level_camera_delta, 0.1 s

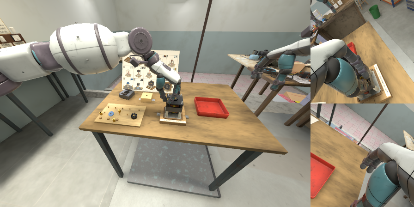R 489 200 427, 0 100 -1, 13 1 99, 90, tips 22 3 153, 34 113 155, 9 113 154. L 57 279 396, 0 100 0, -100 0 9, 0, tips 22 -48 152, 34 -67 155, 8 -67 154. Base. Head 4 38. Camera 420, 0 61 79, 100 0 0

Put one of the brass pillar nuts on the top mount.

R500500500500500500501t500500500i500500500m500500500 L500501502499546501500t499494498i498506498m501503499 B500500500
